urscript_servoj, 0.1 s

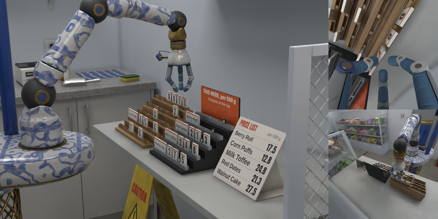R joints -16 31 4 75 -3 71 4, 573 169 197, 5 1 -100, 96 27 5, 22, tips 0 -19 147, 16 9 146, -16 9 147. Torso joints 535. Base. Camera 193 -1664 571, 16 96 -24, 98 -17 -2
servoj([-0.2707, 0.5471, 0.0748, 1.3100, -0.0450, 1.2325, 0.0704])
rq_move(216)
set_thumb([0.000, -0.019, 0.147])
set_index([0.016, 0.009, 0.146])
set_middle([-0.016, 0.009, 0.147])
set_torso([0.535])
set_base([0.000, 0.000, 0.0000])

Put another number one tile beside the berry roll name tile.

servoj([-0.2707, 0.5588, 0.0742, 1.3507, -0.0466, 1.1793, 0.0718])
rq_move(222)
set_thumb([0.000, -0.016, 0.147])
set_index([0.014, 0.008, 0.146])
set_middle([-0.014, 0.008, 0.147])
set_base([0.000, 0.000, 0.0001])
